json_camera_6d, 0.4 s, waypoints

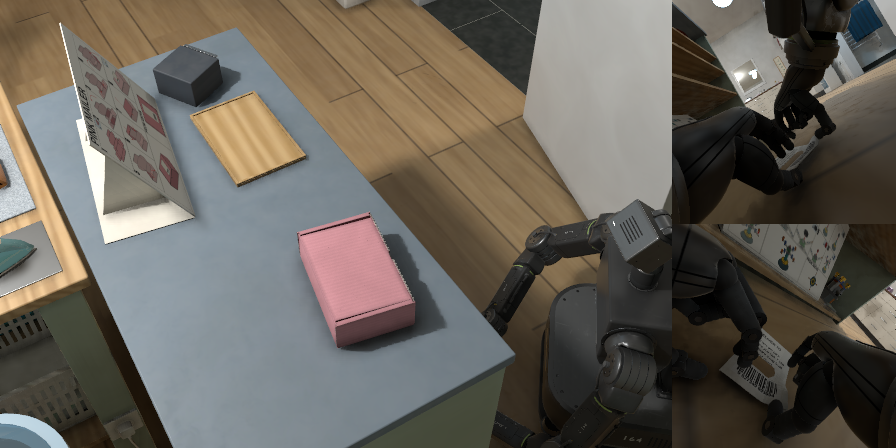R 330 374 2423, -13 62 77, -94 -32 9, 28, tips 13 11 90, 13 68 92, 5 37 63, -8 34 55, -18 33 50. L 336 422 2370, -7 -2 100, 44 90 5, 22, tips 13 -22 105, 20 -57 106, 5 -56 105, -8 -34 55, -18 -33 50. Base. Camera 2089, -5 -66 -75
{"right": {"position": [0.330, 0.374, 2.423], "rotation": [-0.304, 0.718, -0.625, -0.943, -0.319, 0.092], "gripper": 0.028, "thumb": [0.013, 0.011, 0.090], "index": [0.013, 0.068, 0.092], "middle": [0.005, 0.037, 0.063], "ring": [-0.008, 0.034, 0.055], "little": [-0.018, 0.033, 0.050]}, "left": {"position": [0.336, 0.422, 2.370], "rotation": [0.897, -0.439, 0.056, 0.437, 0.898, 0.052], "gripper": 0.022, "thumb": [0.013, -0.022, 0.105], "index": [0.020, -0.057, 0.106], "middle": [0.005, -0.056, 0.105], "ring": [-0.008, -0.034, 0.055], "little": [-0.018, -0.033, 0.050]}, "base": [0.000, 0.000, 0.000]}

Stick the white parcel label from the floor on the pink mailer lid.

{"right": {"position": [0.324, 0.372, 2.425], "rotation": [-0.306, 0.719, -0.624, -0.940, -0.330, 0.080], "gripper": 0.014, "thumb": [0.012, 0.015, 0.087], "index": [0.012, 0.068, 0.092], "middle": [0.005, 0.037, 0.063], "ring": [-0.008, 0.034, 0.055], "little": [-0.018, 0.033, 0.050]}, "left": {"position": [0.336, 0.420, 2.372], "rotation": [0.897, -0.439, 0.056, 0.437, 0.898, 0.052], "gripper": 0.022, "thumb": [0.013, -0.022, 0.105], "index": [0.020, -0.057, 0.105], "middle": [0.005, -0.056, 0.106], "ring": [-0.008, -0.034, 0.055], "little": [-0.017, -0.033, 0.050]}, "base": [0.000, 0.000, 0.000]}
